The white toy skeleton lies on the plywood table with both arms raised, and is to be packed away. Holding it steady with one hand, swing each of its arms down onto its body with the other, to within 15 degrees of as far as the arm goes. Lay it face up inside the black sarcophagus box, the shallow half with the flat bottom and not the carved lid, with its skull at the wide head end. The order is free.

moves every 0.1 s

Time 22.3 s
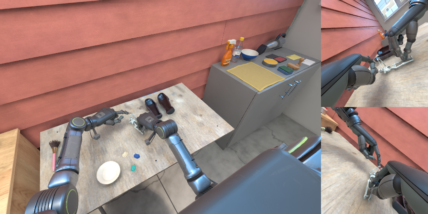C544 R475674391477593530437462568000t518550648i528562650m507561649r489549575l475547568e550657290 L440672400527590535447544428000t539407613i534369644m507452576r488455569l474455565e424627283

R499505499 L502506499
hold
hold
hold
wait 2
R500501498
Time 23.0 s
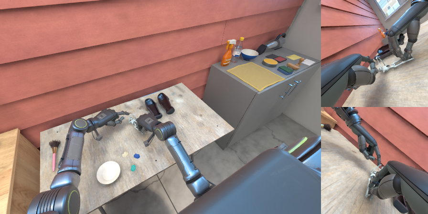C544 R475676391478593531438462569000t518550648i528562650m507561649r489549575l475547568e549657289 L440674401526590536448544427000t539407613i534369644m507452576r488455569l474455565e425628283

R500504499
R500507498
R500508499t500505498i500498499
R500510499t501511496i499495498m500495498 L500499499
R500512499t502520492i498491496m499491496r499500498l500500498
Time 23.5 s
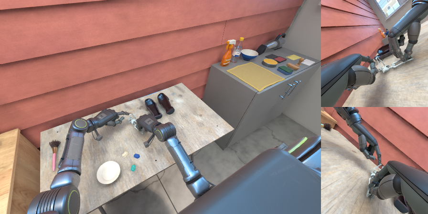C544 R475677392477592532438461568000t518551648i528561649m508561648r489549575l475547568e549657289 L440673401526590536448544427000t539407613i534369644m507452576r488455569l474455565e425628283

Rt503527489i497488495m499488494r499500497l501501497
Rt503526489m499488494r500500497
R501512498t502519492i498491496m499491496r500501497l501501497
Rt501516494i498493497m498492497r500501497l500501497
Rt501511496i498495498m498495498l500501498
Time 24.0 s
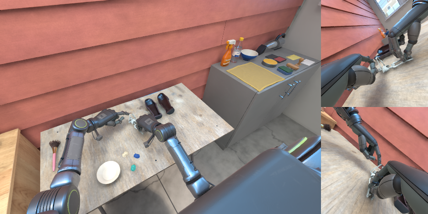C544 R474677392477592532438460568000t518553648i529560649m508560648r488549571l475548564e549657289 L440674401526590536448544427000t539407613i534369644m507452576r488455569l474455565e425627284

Rt500503499i499499500m500498500l500500501
R502513499t500501499i500500501m500500501r500500502
R502514499t500503499i500499500m500499501l500499502
R501515499i500500499
Ri500501499m500499500
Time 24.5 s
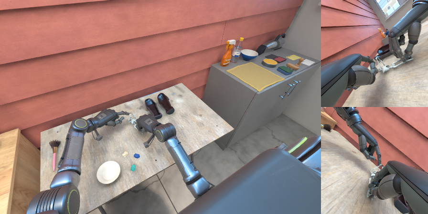C544 R474677392477592533438460568000t518550648i528560649m507560648r488549572l474548565e549658290 L440673401526590536448544427000t539407613i534369644m507452576r488455569l474455565e425627284

R501516499t500503499i500501500m500500501l501500500
Rt500503498
Rm500500501 L504499495501502500500
L508498489501505500500
L512500484501508500500
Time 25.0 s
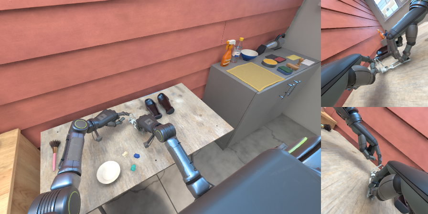C544 R474677392476591533439460568000t518550647i528560649m507560648r488549572l475548565e549658290 L441673399527589536446545429000t539407613i534369644m507452576r488455569l474455565e425628283

Rt501504499 L514503483501510500500
L515508484500511500500
Rm500500501 L515513485500512500500
L512516487500511500500
Rt500503499 L509517490500510500500i504502501
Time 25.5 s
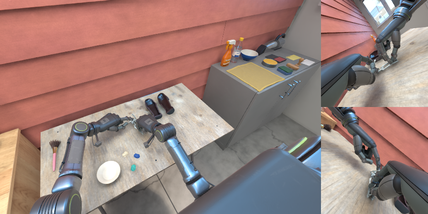C544 R474677392476592533439460568000t518550647i528560648m507560648r488549572l475548565e549658290 L446677394531589533437545437000t539407613i531367644m507452576r488455569l474455565e426630282

L507517493500508500500i505503501
L506517495500507500500i505504501
L505517496499507501500i506505501
L503517496499506501500i506505501
L502514496i506506502
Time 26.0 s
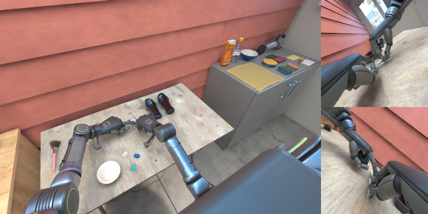C544 R474677392476591533439460568000t518550647i528560649m507560648r488549572l475548565e549658289 L448683392534589530433546442000t539407613i534366643m507452576r488455569l474455565e424627285

hold
L501505498i504506502
Li502507503
Li501508503
hold
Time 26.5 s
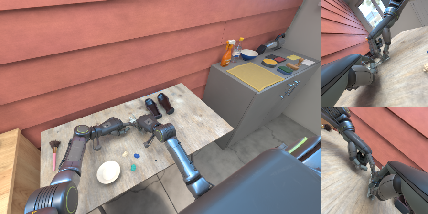C544 R474677392476591533439460568000t518550647i528560649m507560648r488549572l475548565e549658290 L448684392535589530432546443000t539407613i537368644m507452576r488455569l474455565e424626286

L500501500i500507503
L499493501500500501500i499507503
L496485504499497501500
L490482511499491501500i498505502
L484482519499485501500i498499499
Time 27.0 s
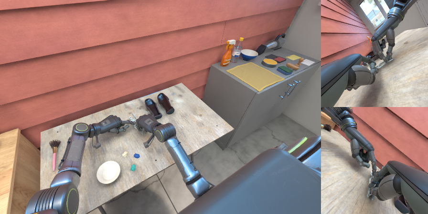C544 R474677392476591533439460568000t518550647i528560649m507560648r488549572l475548565e549658290 L447680394533589531435545439000t539407613i535375647m507452576r488455569l474455565e424627285

Ri501501501 L480485524500481501500i498495498
L482487525500481501500i499495498
L493490522500486501500
R502516499 L504493517500491501500
Ri501502500 L508496511
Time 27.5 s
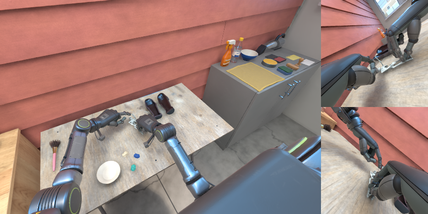C544 R474677392476591533439460568000t518550647i528560649m507560648r488549572l475548565e549658290 L443675403525590536448544427000t539407613i534370645m507452576r488455569l474455565e426626285

Li500499500
Rm499500501
hold
hold
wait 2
L500501500
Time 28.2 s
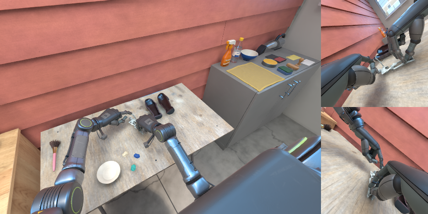C544 R474677392476591533439460568000t518550647i528560648m506560648r488549572l475548565e549658290 L443675404524590537449544426000t539407613i534369645m507452576r488455569l474455565e427626286

Ri500501501 L500501501
L501501501
Rm501500501
hold
hold
L500500499
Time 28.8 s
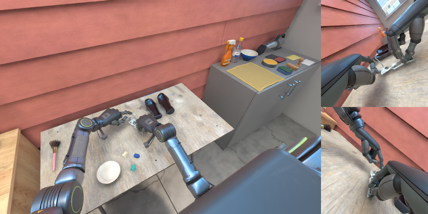C544 R474677392476591533439460568000t518550647i528561649m507560648r488549572l475548565e549658290 L444675404524590537449544426000t539407613i534369645m507452576r488455569l474455565e427626286

L501496496
L503493491501500501500
L507492487501503501500
L511495485500506501500
L513500485500509500500
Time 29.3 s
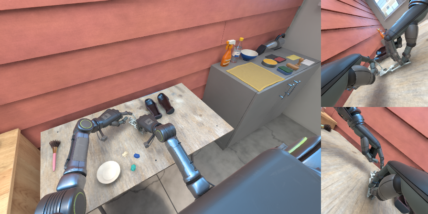C544 R474677392476591533439460568000t518550647i528561649m507560648r488549572l475548565e549658290 L445673401524590537447544428000t539407613i533369645m507452576r488455569l474455565e430630283

L515505485499511500500
Ri500501500 L515510485500511500500
Ri500501500m500500501 L515514486499512500500i504500500
Rt501506498i500499499m500498500r500500501l500500501 L512517489499511500500
R501515499t501507498i499497499 L508515493500509500500i502501500
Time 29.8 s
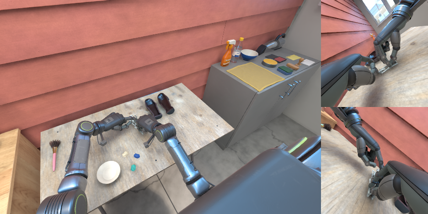C544 R474678392477592533438460568000t518551647i528561649m507560648r488549572l475548565e549657289 L451677395529590533437544436000t539407613i534368644m507452576r488455569l474455565e430630282

Rt501508498m500497500 L504514496500507500500
R502516499t501507498 L503514496500505500500i500501500
Rt501506498 L502514498500504500500
Rr500499501 L502514498500503500500
Rt501507498l501499501
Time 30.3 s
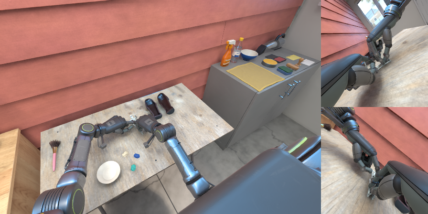C544 R474678392477591533438460568000t518551647i528561649m507560647r488549573l474548566e549658290 L453683394531590531432544441000t539407613i534370645m507452576r488455569l474455565e428627285

L500505499
R502516498
hold
hold
L494499495
L489497490
